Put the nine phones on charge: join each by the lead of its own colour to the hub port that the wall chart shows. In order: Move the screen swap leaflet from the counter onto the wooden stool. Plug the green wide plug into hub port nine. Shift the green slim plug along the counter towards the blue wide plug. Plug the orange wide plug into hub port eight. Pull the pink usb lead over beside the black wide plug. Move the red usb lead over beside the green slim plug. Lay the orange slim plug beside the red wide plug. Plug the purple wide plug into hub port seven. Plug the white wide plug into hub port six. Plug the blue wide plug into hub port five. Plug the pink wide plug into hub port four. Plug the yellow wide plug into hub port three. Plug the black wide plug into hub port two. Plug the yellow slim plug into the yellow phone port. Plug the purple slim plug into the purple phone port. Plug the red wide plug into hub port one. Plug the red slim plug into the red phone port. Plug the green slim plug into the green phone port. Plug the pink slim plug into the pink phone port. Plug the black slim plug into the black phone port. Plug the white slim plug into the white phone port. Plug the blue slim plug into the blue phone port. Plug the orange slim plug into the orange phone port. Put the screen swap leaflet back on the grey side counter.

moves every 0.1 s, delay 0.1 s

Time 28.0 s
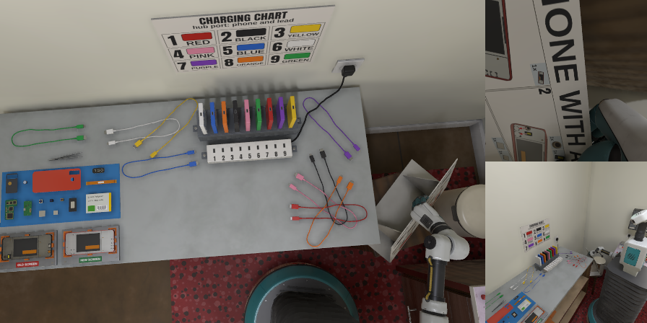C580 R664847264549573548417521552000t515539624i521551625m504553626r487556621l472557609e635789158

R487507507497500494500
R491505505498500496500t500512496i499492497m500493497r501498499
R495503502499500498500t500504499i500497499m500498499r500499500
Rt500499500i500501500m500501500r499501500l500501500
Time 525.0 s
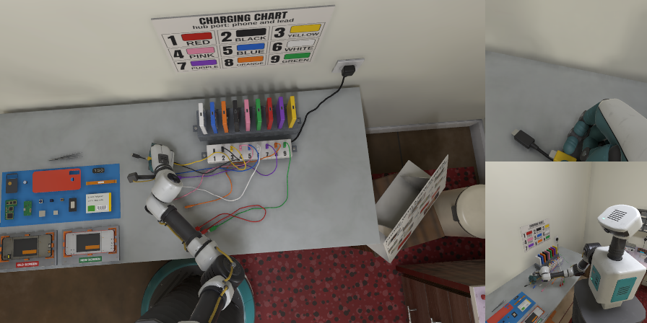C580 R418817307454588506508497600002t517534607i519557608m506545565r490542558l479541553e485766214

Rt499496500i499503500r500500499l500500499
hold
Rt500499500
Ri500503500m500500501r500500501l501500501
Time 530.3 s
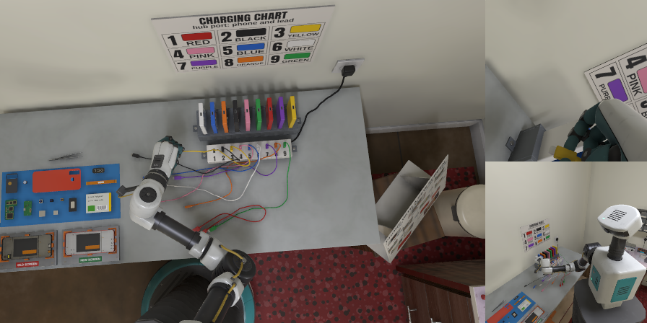C580 R450775305543584531490470595001t518535605i518557607m507545563r490543556l478542551e494761218

R513491500500499490500t501510495i502490494
R506497500500500495500t501506497i501493496
R503501500t501505498i501495497
hold
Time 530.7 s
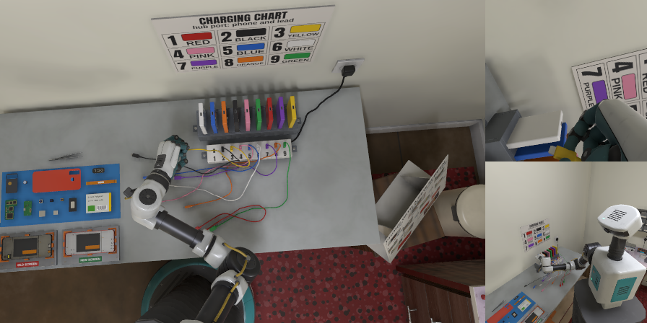C580 R457770305557576532484472595001t518535606i518557608m507545563r490543556l478542551e496760219

hold
Ri501494497
hold
R503501501
hold
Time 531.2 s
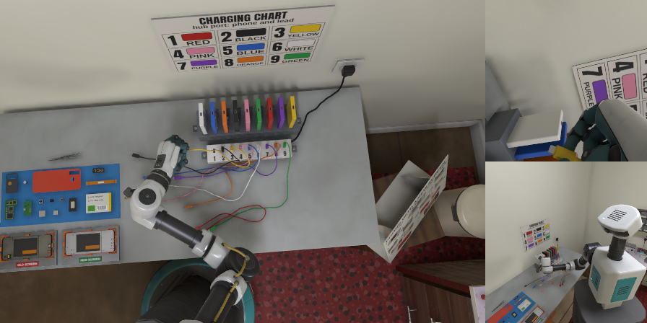C580 R457770305557576532484472595001t518535606i518558608m507545563r490543556l478542551e496760219

hold
hold
B498498498
B493493494
B487486488
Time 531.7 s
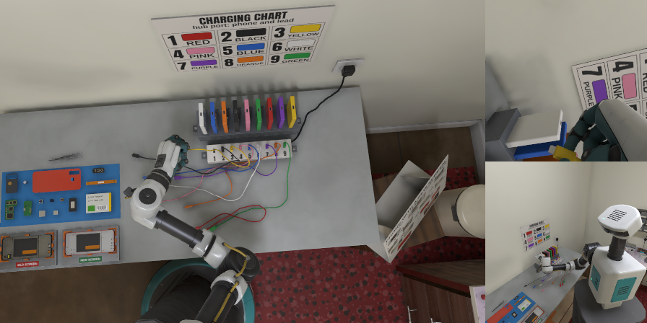C580 R457770305558575532485472595001t518535606i518558608m507545563r490543556l478542551e496760219

B481479482
B477475479
B474472478
B475474479
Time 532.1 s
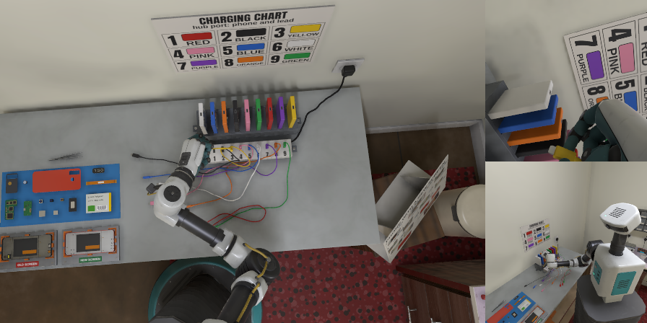C580 R478770306559576529489472595001t518535606i518558608m507545563r490543556l478542551e510760217

B480479482
B487486487
B494493493
hold
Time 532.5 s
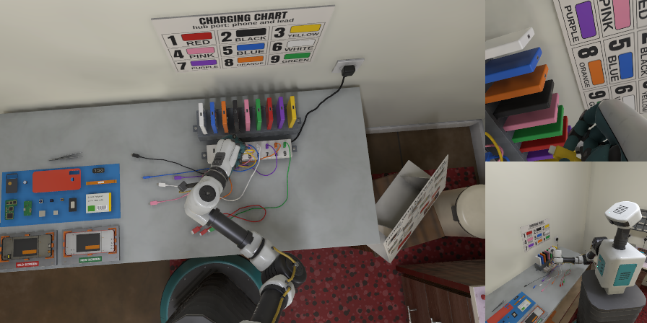C580 R500770304560576525495472596001t518535606i518558608m507545563r490543556l478542551e526761214

hold
hold
hold
hold
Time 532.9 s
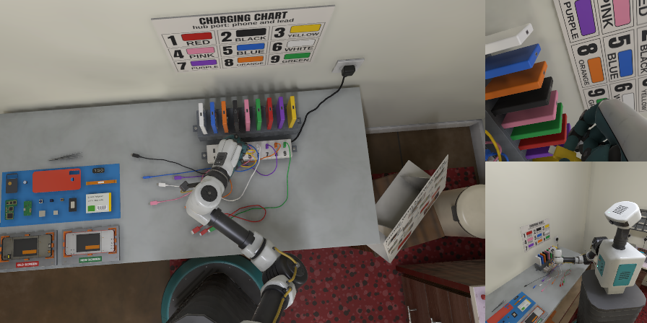C580 R499770304560576525495472596001t518535606i518558608m507545563r490543556l478542551e526761214

hold
hold
R507495497501500495500
R518490494502501490500
